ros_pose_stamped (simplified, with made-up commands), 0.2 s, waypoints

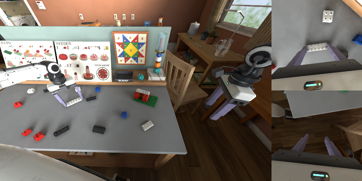R 498 -240 147, 0 0 -100, 100 -2 0, 73. L 424 562 14, 0 0 -100, 83 -56 0, 95. Base. Head 17 44. Camera 149 24 513, 69 21 -69, 30 -95 0
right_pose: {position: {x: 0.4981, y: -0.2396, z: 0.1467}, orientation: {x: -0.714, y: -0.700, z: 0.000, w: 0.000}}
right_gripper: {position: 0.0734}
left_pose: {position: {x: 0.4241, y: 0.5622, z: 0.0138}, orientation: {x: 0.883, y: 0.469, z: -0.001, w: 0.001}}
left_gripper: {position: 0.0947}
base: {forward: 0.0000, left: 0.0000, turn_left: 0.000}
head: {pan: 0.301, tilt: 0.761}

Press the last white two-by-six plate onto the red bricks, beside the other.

right_pose: {position: {x: 0.4977, y: -0.2395, z: 0.1465}, orientation: {x: -0.714, y: -0.700, z: -0.003, w: 0.000}}
left_pose: {position: {x: 0.4417, y: 0.5138, z: 0.0618}, orientation: {x: 0.910, y: 0.415, z: 0.000, w: 0.002}}
left_gripper: {position: 0.0848}
head: {pan: 0.300, tilt: 0.761}
